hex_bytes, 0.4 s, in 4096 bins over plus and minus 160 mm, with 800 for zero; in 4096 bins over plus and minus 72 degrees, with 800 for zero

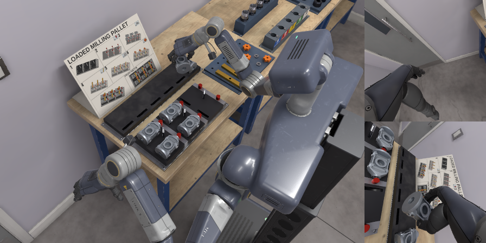R 29 1039 1095, -9 94 34, -96 0 -27, 48, tips 14 16 124, 23 79 126, 7 80 125, -10 43 56, -22 42 51. L -211 943 413, 7 99 -13, 97 -10 -24, 96, tips 15 12 123, 21 -106 124, 4 -106 125, -13 -107 122, -28 -104 102. Base. Camera 1215, 3 81 59, 100 -3 0

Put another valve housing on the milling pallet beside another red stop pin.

98579B8138948009ABA558008008008008008008008008008008008008008008007FC7FF802800800800000800800800800800800800800800800800800800800800800800800
